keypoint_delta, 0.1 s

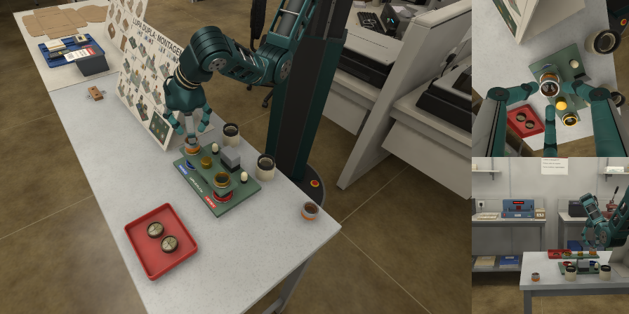R -112 452 515, 0 100 0, 95 -1 -30, 45, tips 0 -31 152, 27 15 152, -26 15 152. Base. Camera 588, 1 73 69, 100 -1 0

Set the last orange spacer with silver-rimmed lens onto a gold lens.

R500481500495500501504500498t500500500i500500500m500500500 B500500500
